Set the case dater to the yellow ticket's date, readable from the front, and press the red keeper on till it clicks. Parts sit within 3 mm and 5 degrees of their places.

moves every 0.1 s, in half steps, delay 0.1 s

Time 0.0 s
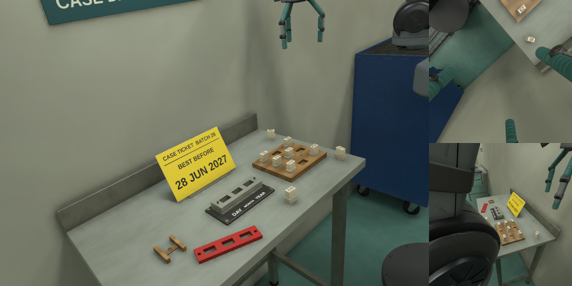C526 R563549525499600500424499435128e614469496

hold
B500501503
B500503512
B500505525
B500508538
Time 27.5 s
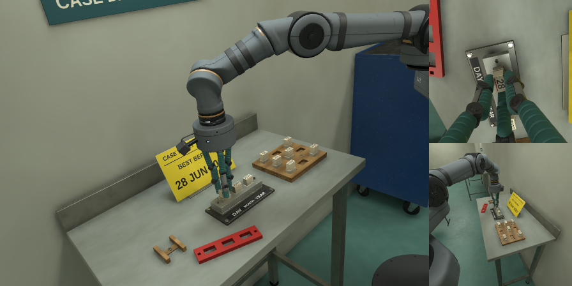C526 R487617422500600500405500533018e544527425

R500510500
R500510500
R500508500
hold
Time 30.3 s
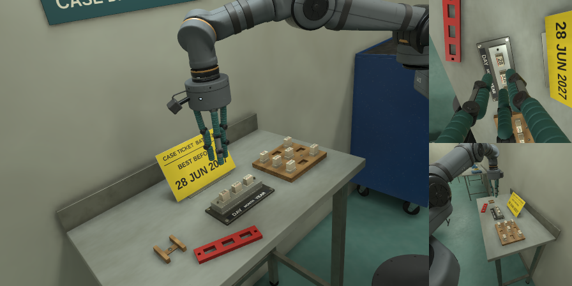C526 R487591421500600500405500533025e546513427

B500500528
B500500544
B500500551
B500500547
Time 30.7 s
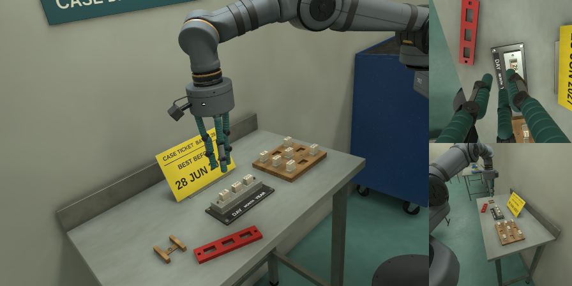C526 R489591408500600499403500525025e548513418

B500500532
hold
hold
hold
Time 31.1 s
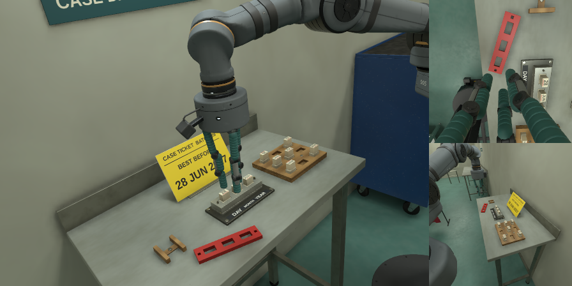C526 R494591390500600500401500515025e551513406

hold
hold
R500500500500506500500
R498502499500514500540
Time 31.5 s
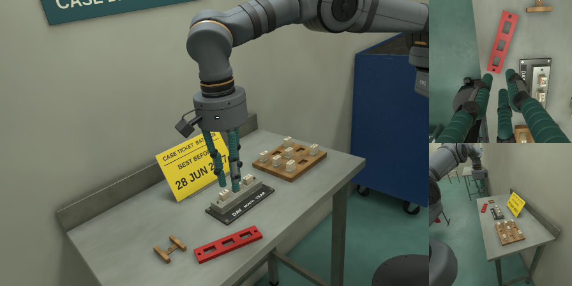C526 R494591391500600500401500516025e551513406

R499508495500532500540
R502520489500554500540
R501544487502572501540
R498566483502584501540
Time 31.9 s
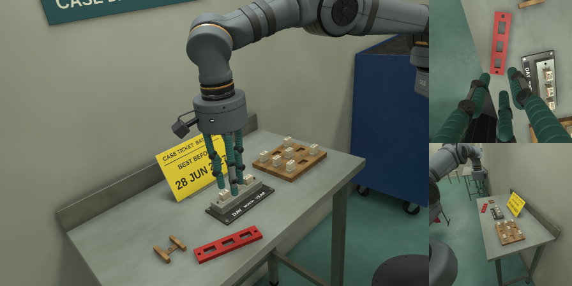C526 R494593390500600500408500540037e551515405

R497582485500584500535
R498588487499578502500
R499580490499558502500
R500564493500536500500
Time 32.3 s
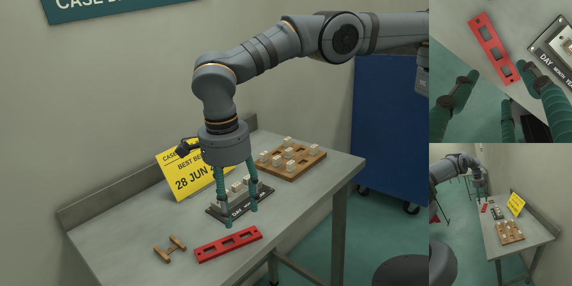C526 R494610387500600500448500586072e550528402

R498542496500518500500
R497522501
R498506499
hold
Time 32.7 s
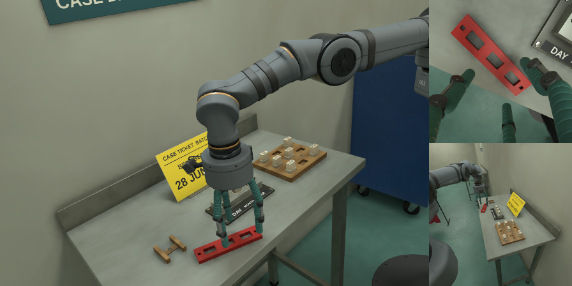C526 R494620386501600500464500593080e549537402

R500500500
hold
hold
hold
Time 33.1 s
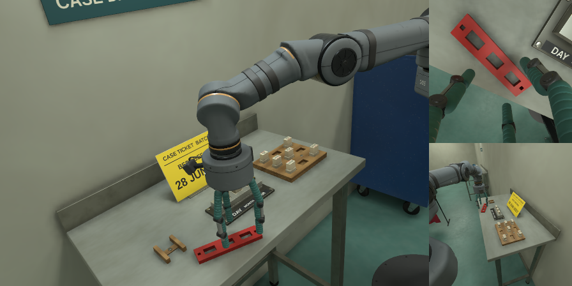C526 R494620386500600500464500593080e549537401

R498506499502500501500
R497514501
R497528501
R497536501499500502500
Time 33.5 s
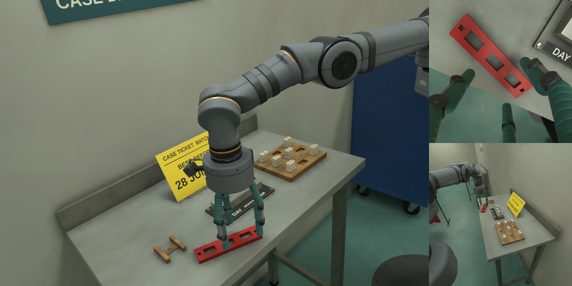C526 R493623386500600501464499593080e549538401

R500532500
R500518500500500500460
R500508500
hold
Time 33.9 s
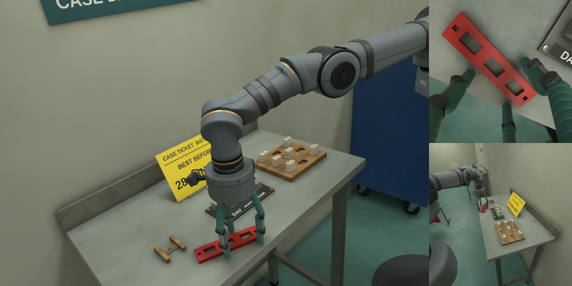C526 R493628386500600501464499593078e549543402

hold
hold
hold
hold
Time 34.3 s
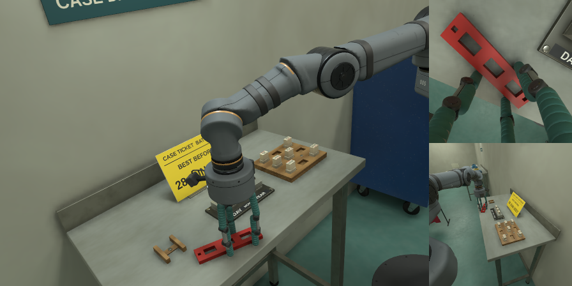C526 R493629386500600501464499593058e549543402

hold
hold
hold
R500494500
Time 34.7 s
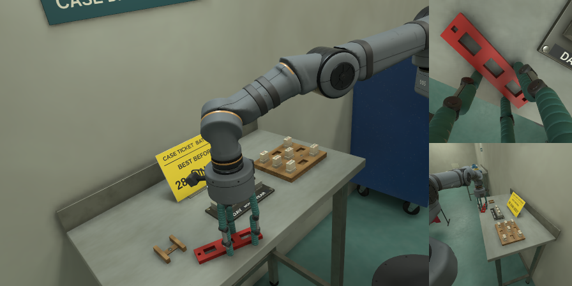C526 R493629386500600501464499593057e549543402

R500482500
R500460500
R501438503
R503430518500496500500e513442501
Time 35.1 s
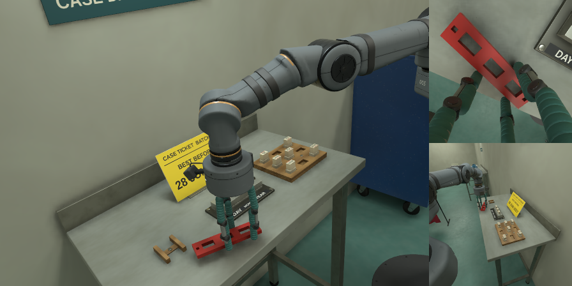C526 R493622386499600500464500593057e549539402

R509432537500492500500e514440508
R514452564501486498500e517442523
R518474589501480498500e520454537
R520492606501478498500
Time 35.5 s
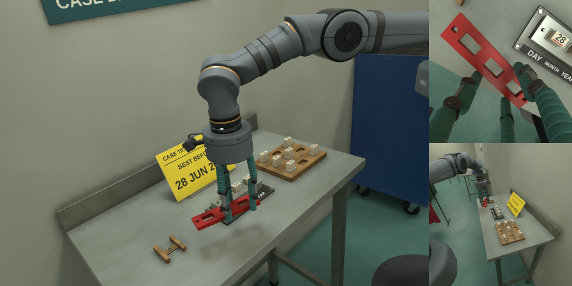C526 R495610397499600500456500590057e552526404

R521498611501476498500
R520500609501476498500
R518502601500478500500
R514508580500482500500
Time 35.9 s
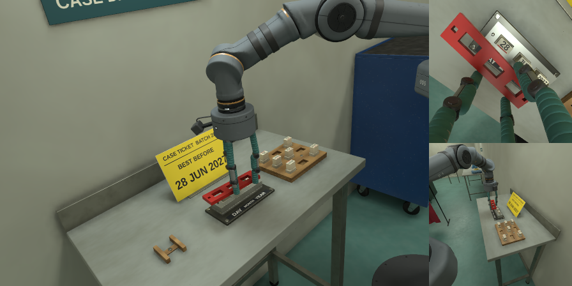C526 R500610421499600500440500580057e556519415

R510514554501488498500
R504516525
R499516509502498501500
R500510500
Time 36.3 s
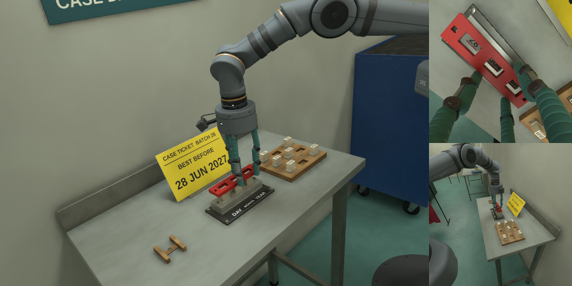C526 R502612431500600500435500576057e556518423

hold
R500500500
hold
hold
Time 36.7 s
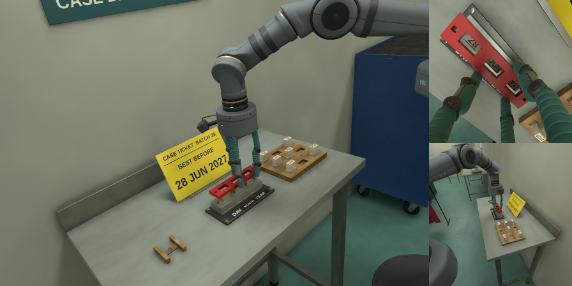C526 R502614431499600500434499575056e557519423

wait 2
R502502501
R502504501
R500506500
R500506500
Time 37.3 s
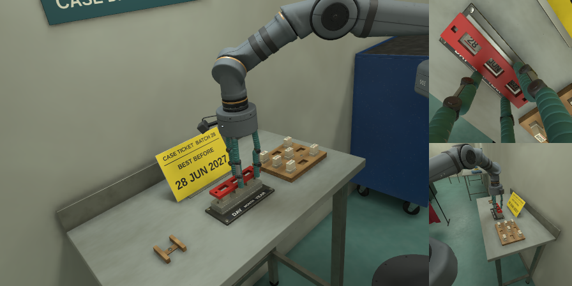C526 R502614431499600500434499575056e557519423

R500506500
R500508500
R500508500
R500508500
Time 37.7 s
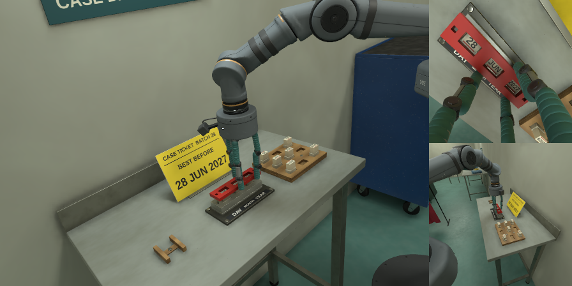C526 R502615431499600500434499575056e556520423

R500508500
R500508500
R500508500
R500508500
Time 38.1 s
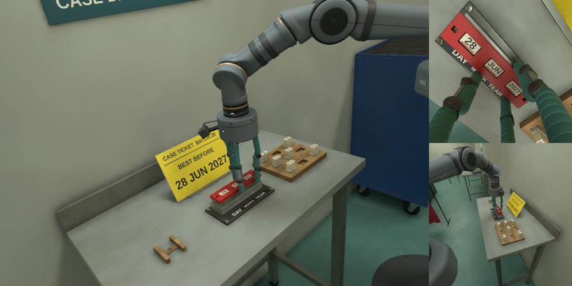C526 R502618431499600500434500575056e556521423

R500508500
R500508500
R500506500
R500504500
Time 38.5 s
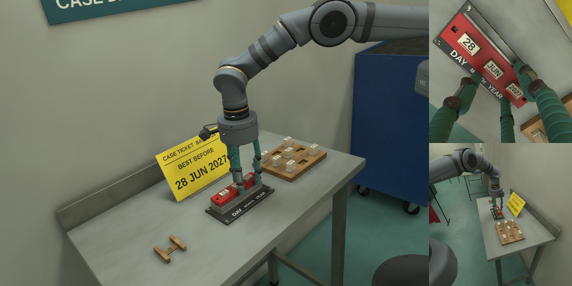C526 R502620431499600500434499575056e556522423

R500502500
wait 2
R500504500
R500510500
R500516500
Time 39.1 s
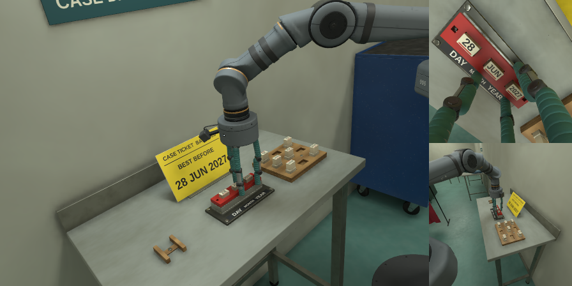C526 R502620431499600500434499575056e556523423

R500520500
R500526500
R500530500499500497500
R500530500
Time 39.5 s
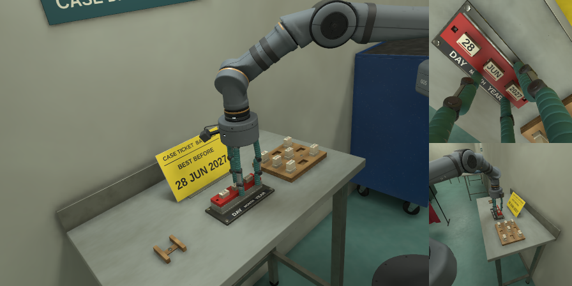C526 R502620431499600501434499575056e555523423

R500532500
hold
hold
R500526500
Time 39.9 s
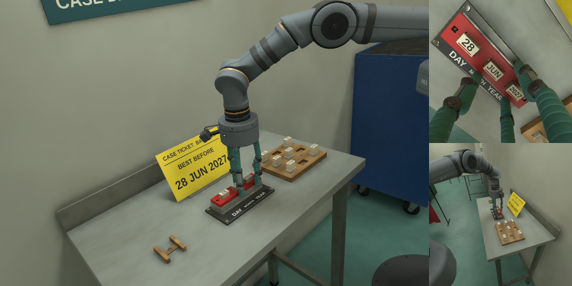C526 R502620431498600501434498575056e555524423

R500520500
R500514500
R500508500
R500506500
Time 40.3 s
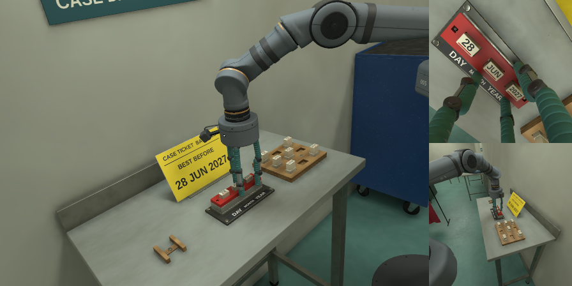C526 R502620431498600500434499575056e556523423

hold
hold
R500504500
R500502500
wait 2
R500502500499500497519
R500500500
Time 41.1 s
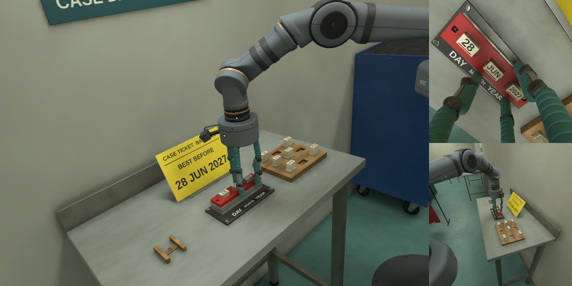C526 R502620431499600500434499575056e556523423

R500492500
R500478500499500497539
R505450496
R508424493
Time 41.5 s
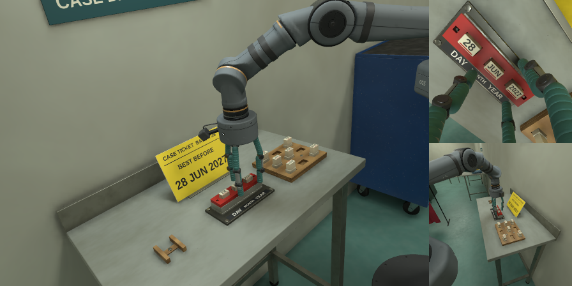C526 R502618431500600500434500575077e556521423

R510410490
R507406492
R503410495
R501418498
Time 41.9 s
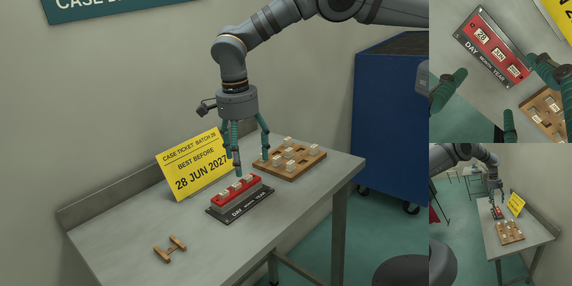C526 R503600429499600500434500575100e560509421

R502442501
R500466500
R500486500
hold
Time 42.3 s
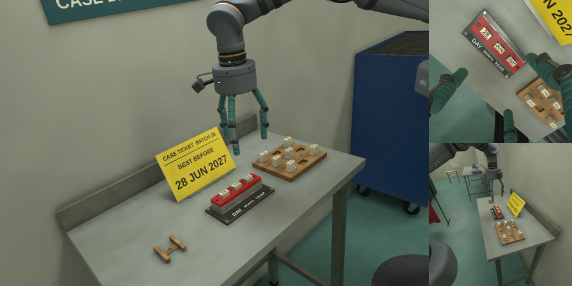C526 R503586429500600500434500575100e561502422

hold
hold
hold
hold
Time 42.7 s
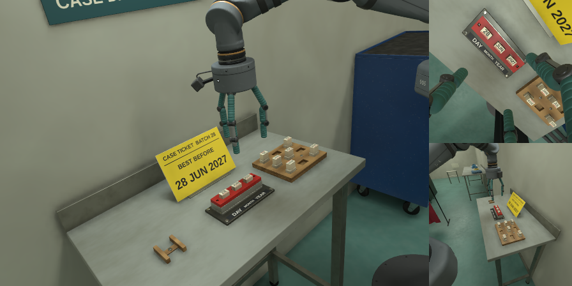C526 R503586429500600500434500575100e561502422

hold
hold
hold
hold
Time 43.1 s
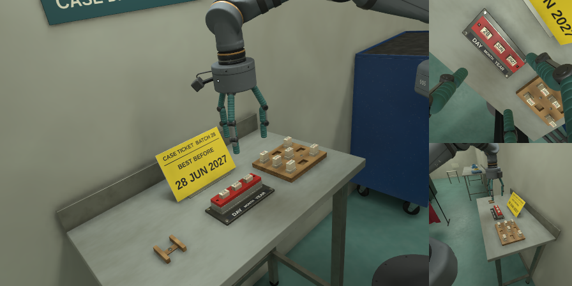C526 R503586429500600500434500575100e561502422

done
